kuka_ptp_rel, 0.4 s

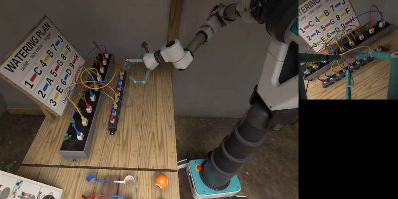R joints -17 63 -24 126 -18 -55 -126, 523 -391 179, 82 -19 -54, -56 -39 -73, 50, tips 0 -31 170, 27 15 170, -27 16 171. Torso joints 487. Base. Camera 473 331 786, -8 -65 -76, -99 11 1

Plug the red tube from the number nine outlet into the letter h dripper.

PTP_REL {A1 0.87, A2 -0.58, A3 -1.17, A4 0.48, A5 0.06, A6 -1.14, A7 -0.49}
